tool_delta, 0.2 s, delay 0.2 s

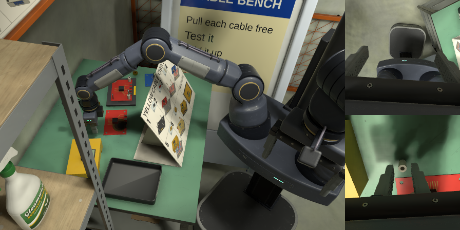R -286 952 783, 0 100 0, -8 0 100, 28. L 253 477 299, 0 100 0, -75 0 66, 110. Base. Camera 987, 3 74 67, 100 -4 0

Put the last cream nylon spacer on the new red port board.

R501500515499501500500 L500500500500500500500 B500500500
